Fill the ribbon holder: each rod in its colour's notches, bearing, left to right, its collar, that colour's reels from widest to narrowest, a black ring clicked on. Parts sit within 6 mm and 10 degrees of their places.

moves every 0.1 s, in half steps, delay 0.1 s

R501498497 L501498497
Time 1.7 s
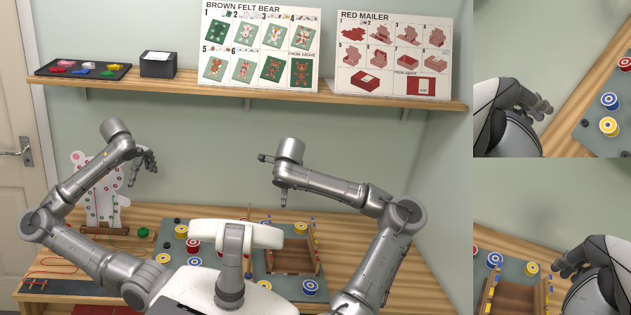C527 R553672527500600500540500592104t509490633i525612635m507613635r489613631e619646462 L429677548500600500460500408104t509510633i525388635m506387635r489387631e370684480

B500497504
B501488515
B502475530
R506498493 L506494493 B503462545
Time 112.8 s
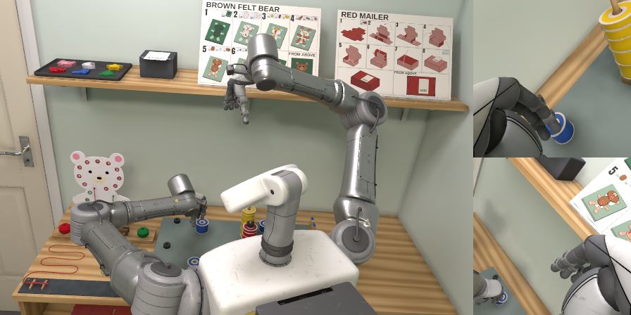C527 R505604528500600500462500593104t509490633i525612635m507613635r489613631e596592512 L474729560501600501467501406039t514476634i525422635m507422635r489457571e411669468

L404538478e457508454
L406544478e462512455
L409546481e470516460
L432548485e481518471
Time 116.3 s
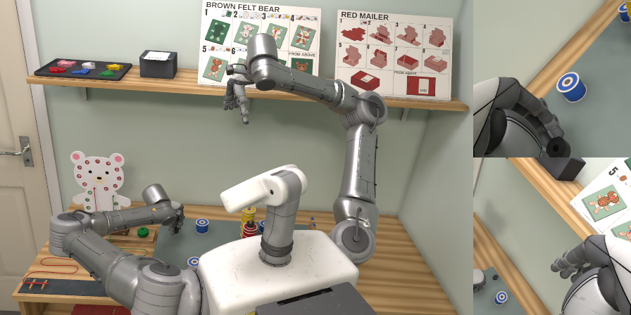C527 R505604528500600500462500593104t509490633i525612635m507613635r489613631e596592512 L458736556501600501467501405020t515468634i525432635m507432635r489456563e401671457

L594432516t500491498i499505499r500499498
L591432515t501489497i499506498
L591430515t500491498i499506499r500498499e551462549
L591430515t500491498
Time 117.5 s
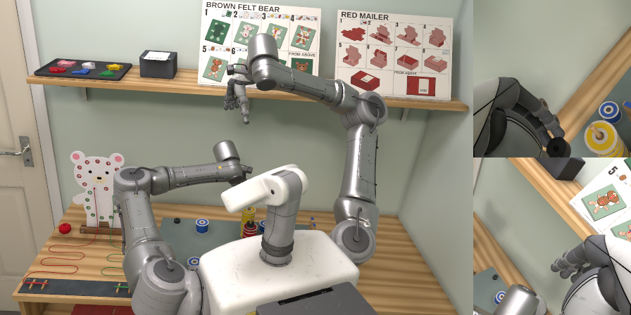C527 R506604528500600500462500593104t509490633i525612635m507613635r489613631e596592512 L516697567500600501467501405021t515469634i526432635m507432635r489453560e436650484

L559502508t501491498i499505499m499503499
L531506503t501488497i499506498m499504498
Lt501490498i499505499m500503499r500499499
Lt500491498
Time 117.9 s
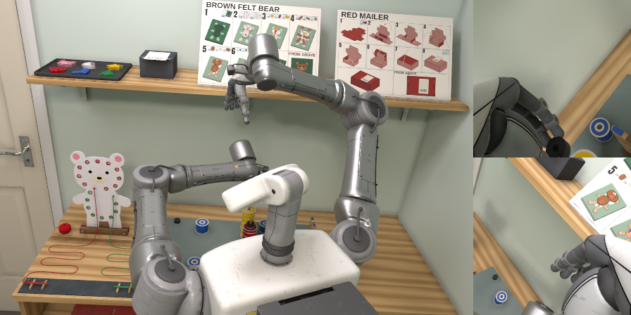C527 R506604528500600500462500593104t509490633i525612635m507613635r489613631e596592512 L527697569500600501467501405020t515468634i526432635m506432635r489454561e448649488

L496498495502500499500t500491498m500503499
Lt500491498i499506498
hold
Lt500491498
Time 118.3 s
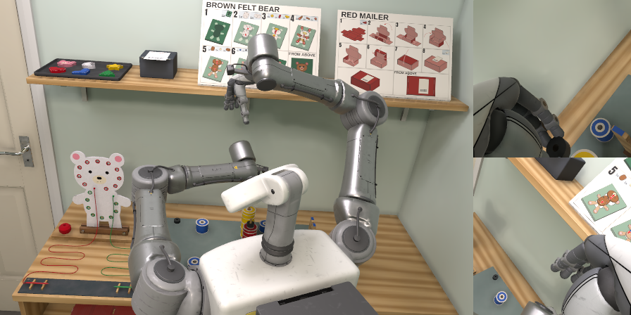C527 R506604528500600500462500593104t509490633i525612635m507613635r489613631e596592512 L527697569501600502467502405020t515468634i526432635m507432635r489453560e448650488

Lt500491498
L497496497t500491498
L496496495t500491498
Lt500491498
Lt500491498
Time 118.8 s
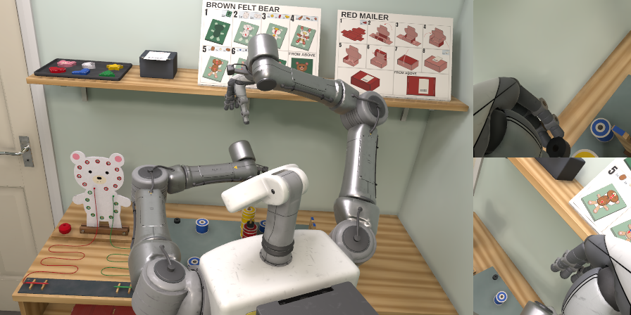C527 R506604528500600500462500593104t509490633i525612635m507613635r489613631e596592512 L526697569501600502467502405021t515469634i526432635m507432635r489453560e447650488

Lt500491498
Lt500491498
L499506496t500491498
L499520496t500491498
L499532496t500491498
L497532497t500491498
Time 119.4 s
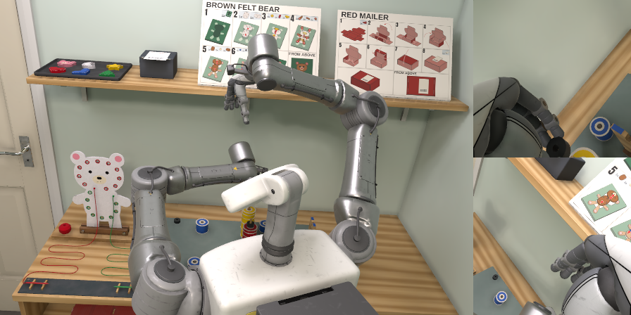C527 R506604528500600500462500593104t509490633i525612635m507613635r489613631e596592512 L526699569501600502467502405021t515469634i526432635m507432635r489453560e447651488

L497528497t500491498
L499520496t500491498
L500516496t500491498
L499514496t500491498
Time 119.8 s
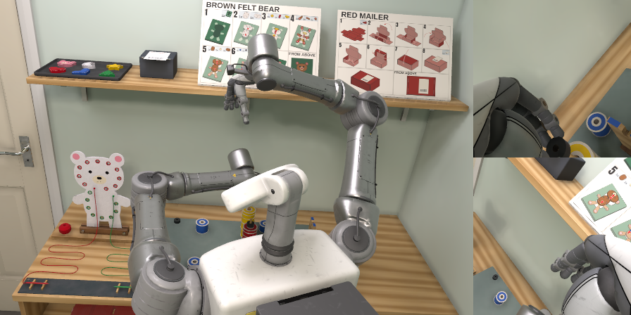C527 R506604528500600500462500593104t509490633i525612635m507613635r489613631e596592512 L526705569501600502467502405021t515469634i526432635m507432635r489453560e447655488

L499510496t500491498
Lt500491498
Lt500491498
Lt500491498
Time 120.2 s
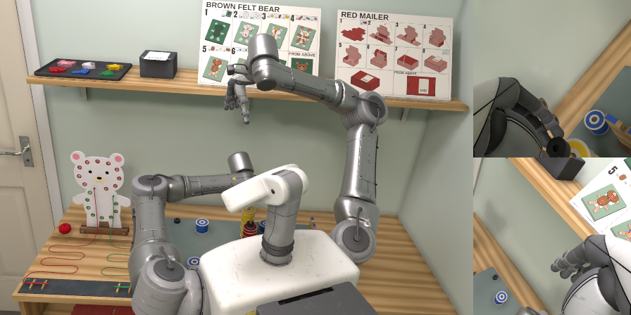C527 R506604528500600500462500593104t509490633i525612635m507613635r489613631e596592512 L526708569501600502467502405021t515469634i526432635m507432635r489453560e447657488

Lt500491498
L499502498t500489497i499506498
L499516498t500489497m500504499
L499526496t500489497
L499528496t500488497i499507498m500505498e502516499
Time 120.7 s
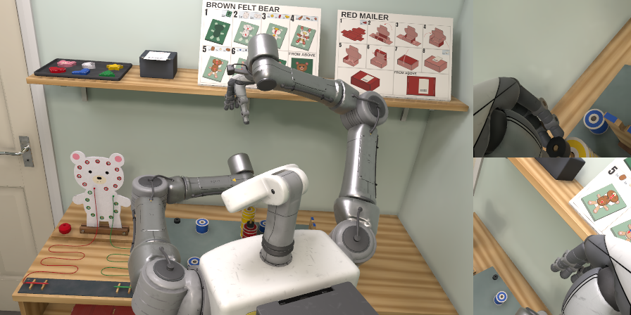C527 R506604528500600500462500593104t509490633i525612635m507613635r489613631e596592512 L526710569501600502467502405020t515468634i526432635m507432635r489453560e447658488

L499520496t500494499i499504499m500502499e502512499
Lt500501500i499500500m500499500e505506502
Li500499500
Lm500499500
